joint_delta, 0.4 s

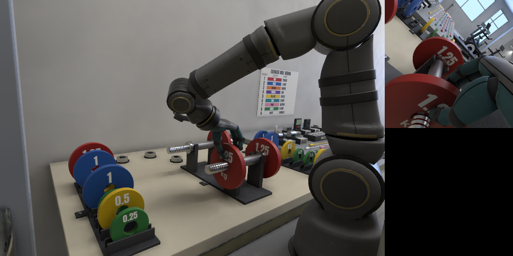R joints -20 2 11 120 -39 97 138, 330 14 132, -4 -28 -96, -12 -95 29, 27, tips 13 18 104, 20 57 105, 6 57 105. Torso joints 452. Base. Camera -88 439 301, 80 -57 -18, -57 -82 4

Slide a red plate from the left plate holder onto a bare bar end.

R501493499492499510489495t500505499i500499500m500500500 B500500500
